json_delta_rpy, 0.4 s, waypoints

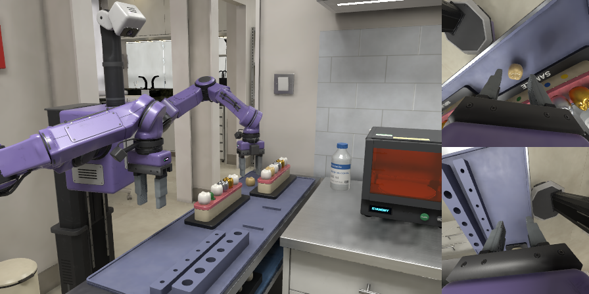R 320 -301 137, 0 0 -100, -98 18 0, 45. L 446 269 59, 0 0 -100, 82 57 0, 55. Base. Camera 716 -1052 445, -28 94 -21, 96 28 -1

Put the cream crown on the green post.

{"right": {"position": {"x": -0.1, "y": 0.1, "z": 0.1}}, "left": {"position": {"x": -1.3, "y": 0.8, "z": -30.9}}}
